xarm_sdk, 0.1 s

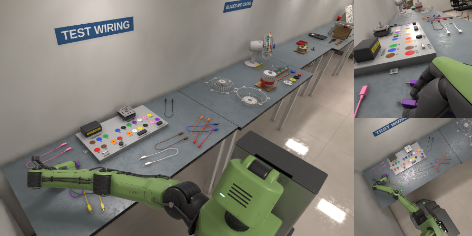R 194 -793 16, -25 -65 -72, -93 36 0, 14, tips 15 26 124, 15 67 125, 6 43 74, -10 40 67. Base. Camera 437 80 957, -61 -51 -61, -69 72 9
arm.set_servo_cartesian([194.4, -793.2, 16.2, -179.9, -44.0, -111.1])
arm.set_gripper_position(123)
arm.move_thumb(14.7, 26.3, 124.3)
arm.move_index(15.2, 67.2, 125.4)
arm.move_middle(6.1, 43.2, 74.4)
arm.move_ring(-10.1, 40.2, 66.5)
base.move(0.0, 0.0, 0.0)

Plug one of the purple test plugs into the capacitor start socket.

arm.set_servo_cartesian([194.4, -793.4, 14.4, -180.0, -44.0, -111.1])
arm.set_gripper_position(122)
arm.move_thumb(14.8, 26.1, 124.3)
arm.move_index(15.0, 67.6, 125.4)
arm.move_middle(6.0, 43.1, 74.5)
arm.move_ring(-10.0, 40.2, 66.6)
